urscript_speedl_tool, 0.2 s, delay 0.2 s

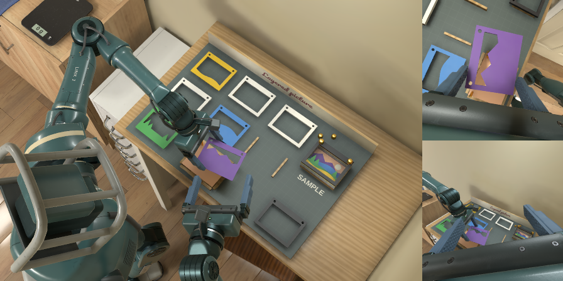R -34 1091 375, 21 26 94, 93 -34 -12, 110. L -78 1378 563, 38 90 -22, -48 -1 -88, 89. Base. Camera 2379, -5 92 40, 100 5 0

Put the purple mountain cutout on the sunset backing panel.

speedl(in_tool([0.000, 0.000, 0.000, 0.00, 0.00, 0.00]), a=5) # right
rq_move(0) # right
speedl(in_tool([-0.076, 0.020, -0.013, -0.14, 0.02, 0.25]), a=5) # left
rq_move(63) # left
set_base([0.000, 0.000, 0.00])
